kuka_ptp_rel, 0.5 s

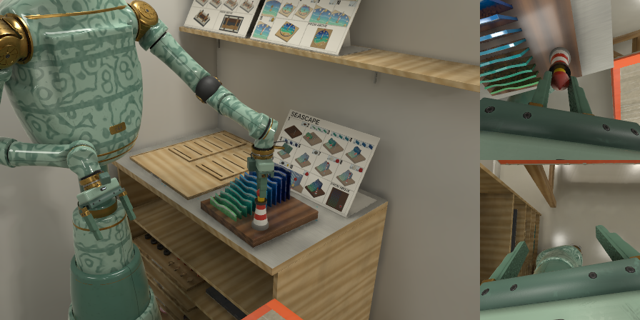R joints -30 7 -25 121 0 -76 50, 249 -142 1034, 49 -1 -87, -1 -100 0, 110. L joints 40 21 -44 61 71 -101 97, 496 235 1043, 0 0 -100, 68 -74 0, 27. Torso joints 640. Base. Camera 1094 -833 1707, -49 77 -41, 84 54 1

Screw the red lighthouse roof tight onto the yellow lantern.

R: PTP_REL {A1 -0.02, A2 -0.05, A3 -0.05, A4 0.01, A5 -0.09, A6 -0.02, A7 0.02}
L: PTP_REL {A1 2.06, A2 1.70, A3 -5.14, A4 -0.29, A5 3.21, A6 2.28, A7 -58.82}
L: GRIP(0.0)
